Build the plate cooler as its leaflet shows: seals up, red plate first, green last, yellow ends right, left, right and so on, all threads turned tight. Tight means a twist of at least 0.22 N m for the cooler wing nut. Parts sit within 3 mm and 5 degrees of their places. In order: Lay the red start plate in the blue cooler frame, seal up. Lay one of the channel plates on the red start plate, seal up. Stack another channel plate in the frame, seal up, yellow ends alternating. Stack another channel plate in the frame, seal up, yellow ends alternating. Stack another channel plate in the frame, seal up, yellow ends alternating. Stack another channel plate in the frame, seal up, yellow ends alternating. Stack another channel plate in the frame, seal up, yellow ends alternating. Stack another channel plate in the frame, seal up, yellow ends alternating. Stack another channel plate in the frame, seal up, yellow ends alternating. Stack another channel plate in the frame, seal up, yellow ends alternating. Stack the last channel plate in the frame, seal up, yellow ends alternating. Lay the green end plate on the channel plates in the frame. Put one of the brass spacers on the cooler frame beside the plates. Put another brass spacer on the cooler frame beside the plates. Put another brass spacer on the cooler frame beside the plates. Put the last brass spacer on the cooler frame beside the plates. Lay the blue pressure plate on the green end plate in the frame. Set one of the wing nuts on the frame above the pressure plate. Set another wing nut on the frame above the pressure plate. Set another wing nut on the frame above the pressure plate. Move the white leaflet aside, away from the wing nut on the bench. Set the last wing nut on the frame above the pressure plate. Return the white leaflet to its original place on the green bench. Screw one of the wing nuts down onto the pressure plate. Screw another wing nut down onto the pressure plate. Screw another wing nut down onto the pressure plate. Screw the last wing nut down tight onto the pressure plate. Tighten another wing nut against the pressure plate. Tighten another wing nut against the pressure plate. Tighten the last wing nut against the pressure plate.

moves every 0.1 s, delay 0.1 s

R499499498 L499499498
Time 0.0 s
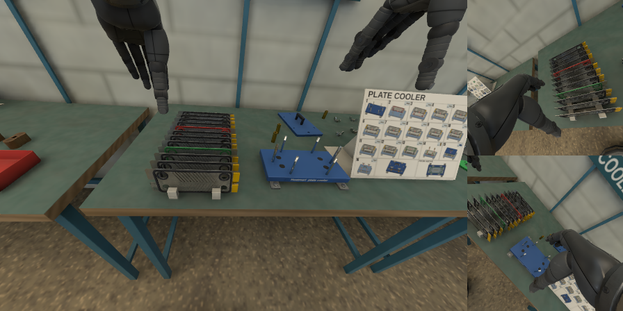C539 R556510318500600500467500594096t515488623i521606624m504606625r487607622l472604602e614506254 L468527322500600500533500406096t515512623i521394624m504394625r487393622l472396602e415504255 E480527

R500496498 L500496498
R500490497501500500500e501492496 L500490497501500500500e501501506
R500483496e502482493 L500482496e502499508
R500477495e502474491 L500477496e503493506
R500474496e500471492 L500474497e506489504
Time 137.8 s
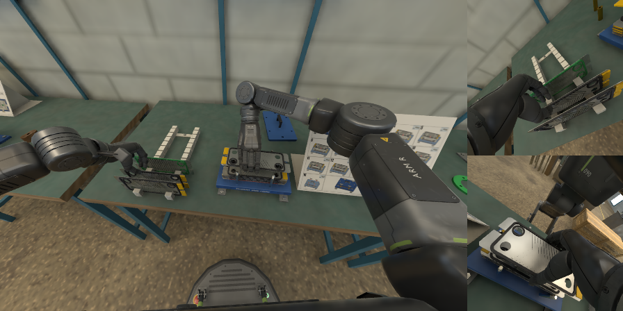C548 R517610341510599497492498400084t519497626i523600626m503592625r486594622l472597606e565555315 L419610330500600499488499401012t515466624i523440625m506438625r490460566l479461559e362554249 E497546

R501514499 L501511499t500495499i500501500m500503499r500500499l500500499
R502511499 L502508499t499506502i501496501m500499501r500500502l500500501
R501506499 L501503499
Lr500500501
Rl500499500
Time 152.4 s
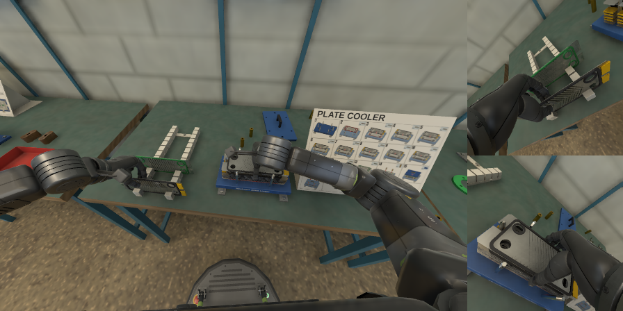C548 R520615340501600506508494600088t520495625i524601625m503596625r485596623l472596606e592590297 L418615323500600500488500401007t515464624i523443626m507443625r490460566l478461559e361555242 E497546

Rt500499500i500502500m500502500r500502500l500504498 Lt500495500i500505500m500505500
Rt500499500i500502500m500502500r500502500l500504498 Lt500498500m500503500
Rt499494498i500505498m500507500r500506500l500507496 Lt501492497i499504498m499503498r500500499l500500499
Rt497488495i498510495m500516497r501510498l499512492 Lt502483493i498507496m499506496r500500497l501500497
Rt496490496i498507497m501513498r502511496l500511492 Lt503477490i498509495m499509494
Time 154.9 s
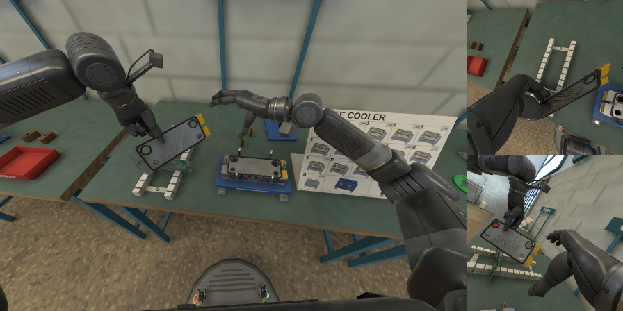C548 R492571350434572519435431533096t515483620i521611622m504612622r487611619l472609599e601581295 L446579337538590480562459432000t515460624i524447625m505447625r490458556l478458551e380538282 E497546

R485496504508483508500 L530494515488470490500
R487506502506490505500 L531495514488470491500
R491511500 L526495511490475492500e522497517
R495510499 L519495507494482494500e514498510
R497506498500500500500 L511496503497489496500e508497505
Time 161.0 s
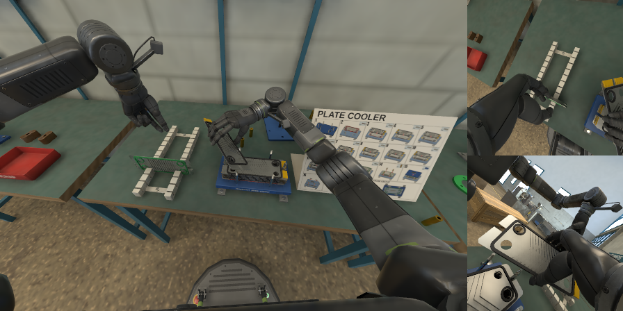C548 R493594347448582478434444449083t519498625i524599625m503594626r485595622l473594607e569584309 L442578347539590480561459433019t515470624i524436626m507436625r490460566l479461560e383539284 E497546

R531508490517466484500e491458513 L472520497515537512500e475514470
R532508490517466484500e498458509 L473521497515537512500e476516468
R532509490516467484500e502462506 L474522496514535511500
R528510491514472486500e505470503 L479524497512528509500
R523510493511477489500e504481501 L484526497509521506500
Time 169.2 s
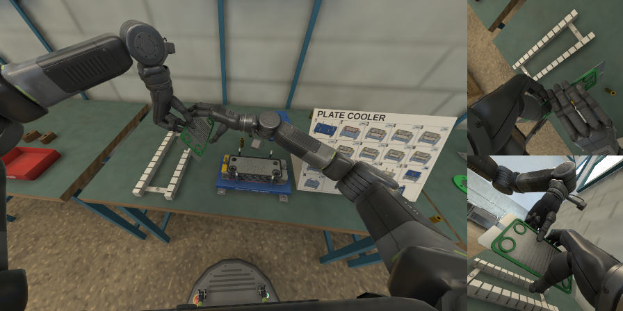C548 R470584353418557508444418513096t516490623i522605623m504606623r487606620l471607601e583589302 L465576346564576492576435490000t515463624i523448625m505449624r490457556l478458551e396536295 E497546

Rt502514503i500492502m499493501r499492501l500498502
Rt501512502i499492501m500494501r500492501
R500499499t502516502m500494501r501492501l501496502
Rt501518502m500494501r501492501
Ri500494502m500494501
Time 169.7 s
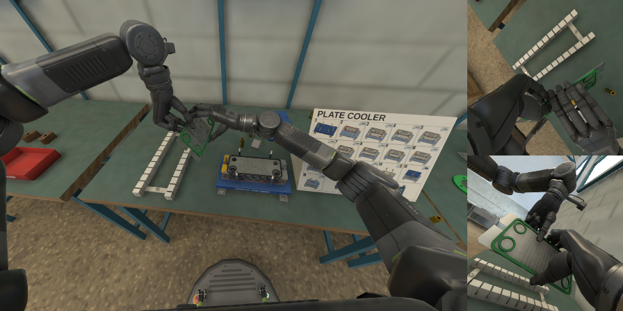C548 R470584353418557508444418513085t518498626i522599624m503597624r485598622l471603603e583589302 L465576346564576492576435490000t515463624i523448625m505449624r490457556l478458551e396536295 E497546

Rt499518501m500493500l501498501
Rt498518501l501498501 Lt501480492i497512495
Ri500493501
Lt500485494i498509496m500506497
Lt500495499i500503499m500502499
Lt500501500i500499500m500499500
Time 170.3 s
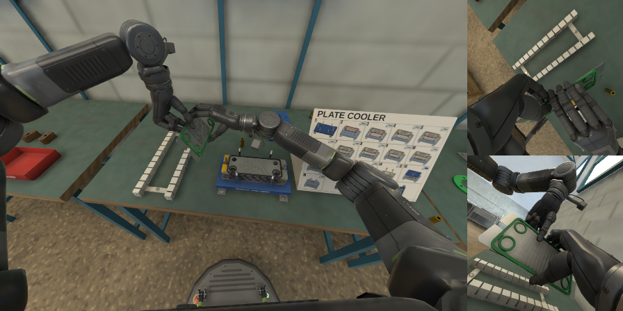C548 R470584353418557508444418513083t519499626i522599624m503595625r485597622l472600605e583589302 L465576346564576492576435490000t515463624i523448625m505449624r490457556l478458551e396536295 E497546

Lt500501500i500499500
Lt500501500i500498500m500498500
Lt500502500i500498500m500498500
Lt500505499i500492499m500492500r500501501l500501501
Lt500511500i500487500m500485501r500500503l501502504
Lt500512500i500485500m501484501r500501504l500501503
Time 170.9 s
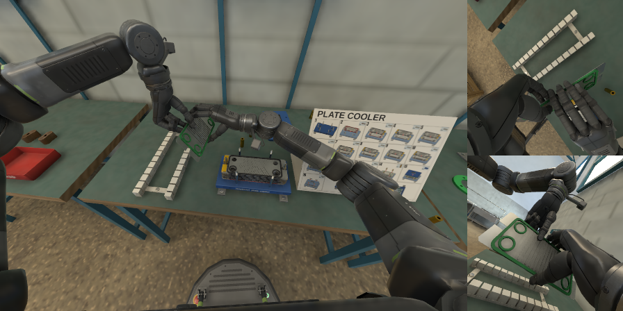C548 R470584353418557508444418513083t519499626i522599624m503595625r485597622l472599605e583589302 L465576346564576492576435490010t515467624i524442625m505443624r490458556l478458551e396536295 E497546

Lr500503504l501502505
Lt500504500m501495500r500502506l500500503
Li500498500l500500503
Lr500500504l500500502
hold
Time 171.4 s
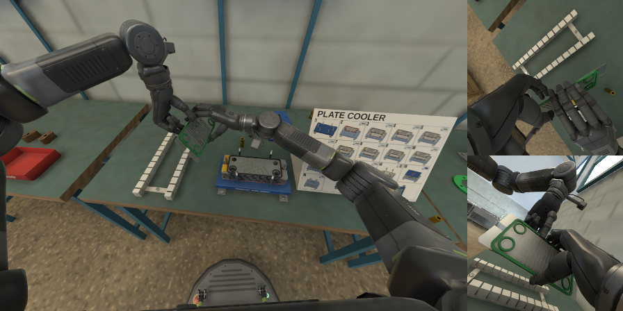C548 R470584353418557508444418513083t519499626i522599624m503595625r485596622l472599605e583589302 L465576346564576492576435490034t515478624i524429625m506429625r490460564l478460557e396536295 E497546

hold
Re496508498 Lr500500501l501500501
Re492515495
Re489518494
Re487519493 Ll500501501
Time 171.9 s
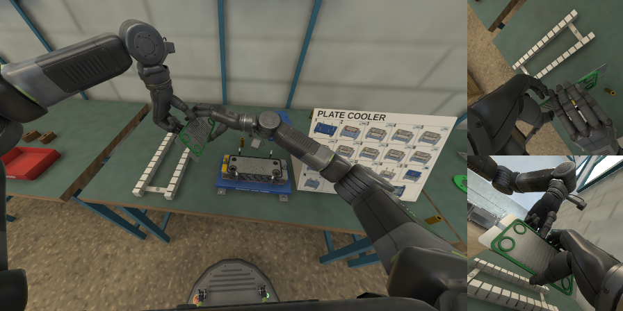C548 R470584353418557508444418513083t519499626i522599624m503595625r485596622l472599605e582592301 L465576346564576492576435490034t515478624i524429625m506429625r490460566l479460559e396536295 E497546

Re486519493
R502499499 L499497499
R504501498 L496492499
R510505496498503499500 L489484499500502501500
R517509494496508496500 L483478497500504501500
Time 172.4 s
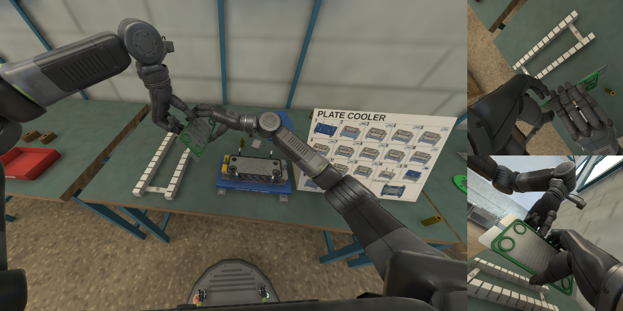C548 R471585353419557508444418513083t519499626i522599624m503595625r485596622l472599605e578599298 L464575346564576492576435490034t515478624i524429625m506429625r490460566l478461560e396536295 E497546

R519508493495510494500 L484480495501507502500
R515504494495510495500 L489488492502509503500
R512502495495509495500 L491494491501510503500
R512502496495509495500e524473502 L491495491501510503500
R512502496495510495500e523469502 L491495491502510503500
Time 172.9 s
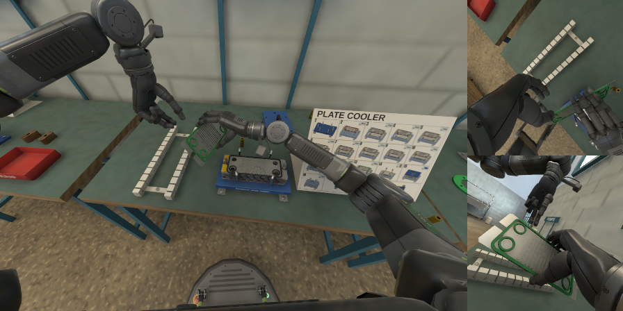C548 R479589351426565515440425529083t519499626i522599624m503595625r485596622l472599605e592592296 L456567343560579485576438479034t515478624i524429625m506429625r490460566l478461560e392533292 E497546

R512502494495510495500e520468502 L491495491502511503500e494493493
R512501492494510494500e513487496 L490495488502513504500e494488490
R514503492492513493500e505511490 L489496484503517505500e491491488
R516504494491516492500 L488496482503519506500
R518504495492517491500 L487496482503521506500
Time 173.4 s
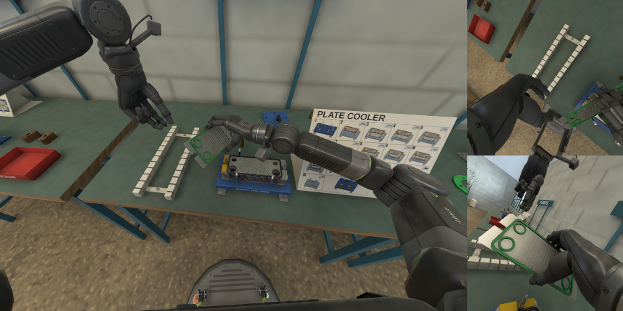C548 R486592349437575521441436549083t519499626i522599624m503595625r485596622l472599605e600584294 L450566338549583475573445459034t515478624i524429625m506429625r490460566l478461560e388530287 E497546

R522505494490520489500 L483494477505527506500
R528507492486527486500 L477493469509535506500
R532508490484531483500 L473492462512540506500
R533508489483531482500 L472492460513542506500e467512456
R532509490483531483500 L473492461513541505500e469514451
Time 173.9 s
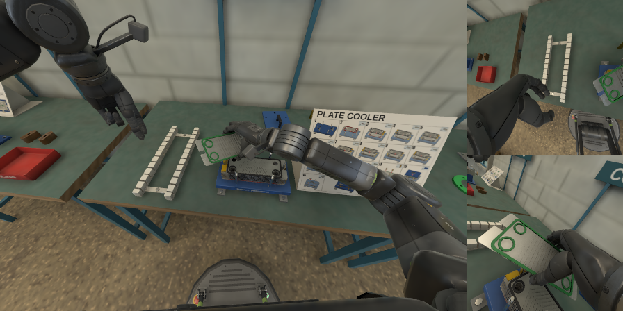C548 R500596345466591524459463583083t519499626i522599624m503595625r485596622l472599605e599589292 L438563323522592467543461419034t515478624i524429625m506429625r490460566l478461560e376532275 E497546

R533511491483531483500 L474492461513542504500e471519446
R530512493485527484500 L473493460512542502500
R524512494487522486500e485487515 L473493460512541500500
R516510495491514490500e492486511 L473493462512540497500
R509507497496507495500e498489506 L474493463511539495500
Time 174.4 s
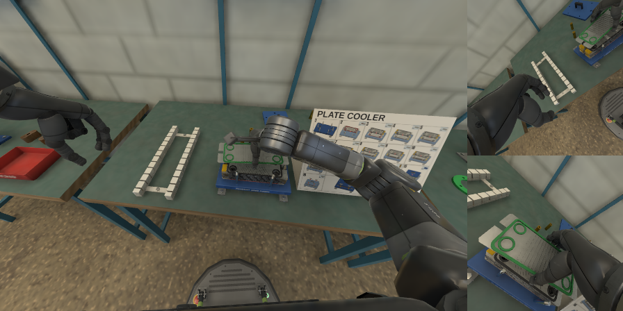C548 R518603341500600505501495600083t519499626i522599624m503595625r485596622l472599605e591584301 L423560304497599485474484405034t515478624i524429625m506429625r490460566l478461560e362544245 E497546

R504504498498502498500e500494502 L479494471508531496500
R502501500 L486495480506521497500
L493497490503512498500
hold
hold
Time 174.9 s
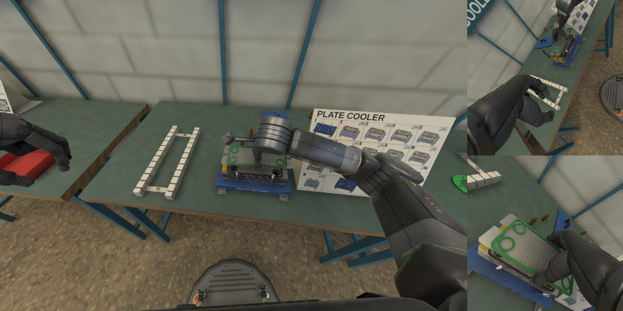C548 R520605340505600501508498600083t519499626i522599624m503595625r485596622l472599605e591581303 L413558291500600501431501427034t515478624i524429625m506429625r490460566l478461560e360554223 E497546

hold
hold
hold
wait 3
R501504500501500502500
R501509499501500504500
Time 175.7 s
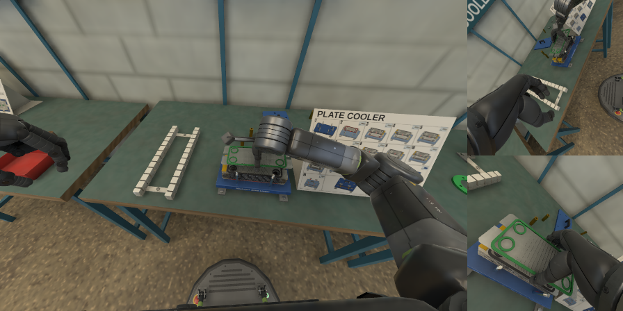C548 R520605340505600501508498600083t519499626i522599624m503595625r485596622l472599605e591581303 L413558291500600500431500428034t515478624i524429625m506429625r490460566l478461560e360554223 E497546

R502513499
R502514500500500502500
R501514500
R501511500
R501505500
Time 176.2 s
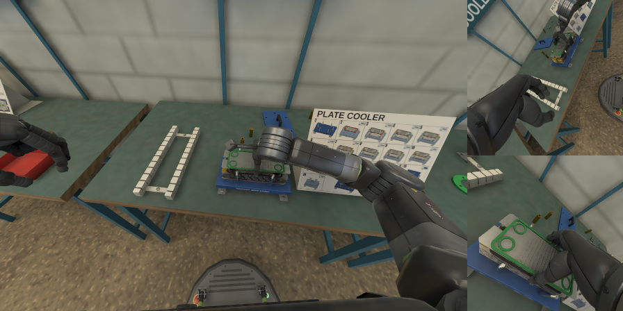C548 R520612340501600502508498600083t519499626i522599624m503595625r485596622l472599605e593585299 L413558291500600500431500428034t515478624i524429625m506429625r490460566l478461560e360554223 E497546

hold
hold
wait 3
R501499501
hold
hold
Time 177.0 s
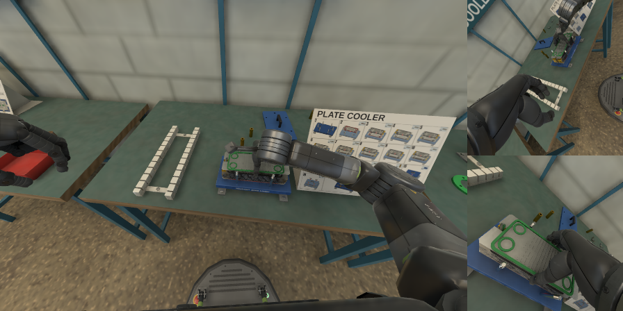C548 R520614340501600502508498600083t519499626i522599624m503595625r485596622l472599605e593586299 L413558291500600500431500428034t515478624i524429625m506429625r490460566l478461560e360554223 E497546

hold
Rt499509501i500497501m500497500r500497500l500499501
Rt501500500i500500501m500499500r500500501l501500500
Rt500499500i500501500m500501500r500501500l500502499
Rt500499500i500501500m500502500r500502500
Rt499499500i500502499m500503500r500503500l499504498
Rt500499500i500503500m500503500r500503500l500504497
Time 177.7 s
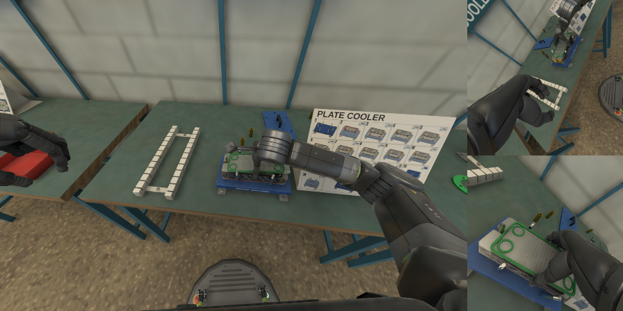C548 R520614340501600502508498600087t519496625i523601624m503596625r485597622l472599605e593586299 L413558291500600500431500428034t515478624i524429625m506429625r490460566l478461560e360554223 E497546

Rt498491497i500507498m501511499r501508499l500509494
Rt497484494i499510496m501517496r501512496l499516488
Rt497488495i499507497m501513497r501511497l499516488
Rm501505498r501506498l499511492
R501500500t499499499r501502499l500503497
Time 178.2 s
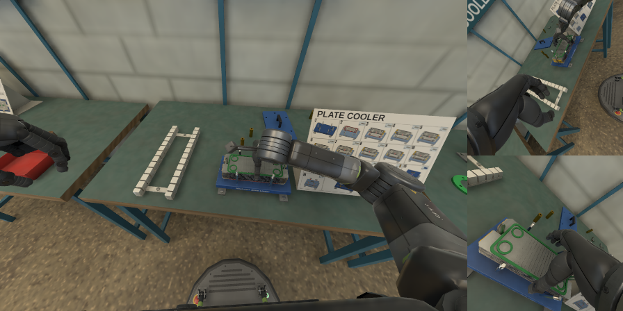C548 R520613341501600502508498600096t517484621i522611621m504613622r486610619l472612597e593586299 L413558291500600500431500428034t515478624i524429625m506429625r490460566l478461560e360554223 E497546

Rt501499500l500499500
Ri499499500l500498502
Rt499500500l500497503
Rl500496503
Rl500496503
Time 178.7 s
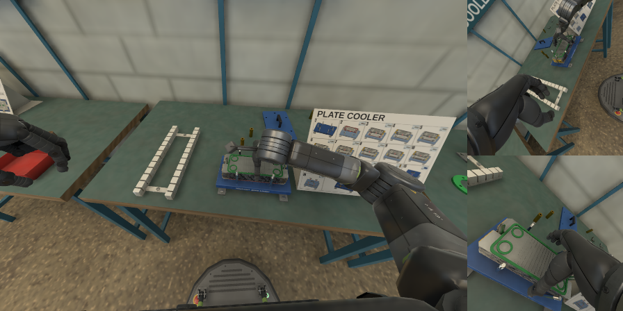C548 R520613341501600502508498600096t516482620i521611621m504613622r487612618l471613596e593586299 L413558291500600500431500428034t515478624i524429625m506429625r490460566l478461560e360554223 E497546

hold
Rl500499501
R501495500
R501489500
R501481500
R501472500
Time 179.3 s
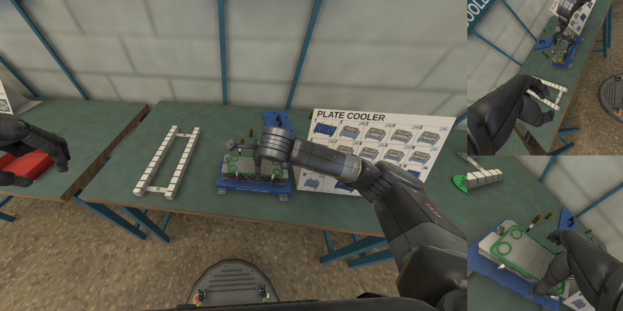C548 R520611340501600502508498600096t515483620i521611621m504612622r487612618l472609599e593585299 L413558291500600500431500428034t515478624i524429625m506429625r490460566l478461560e360554223 E497546

R501467500e499477510
R501466500e503467511
R502471500e503467509
R502480500e502476506
R501488500e501486503
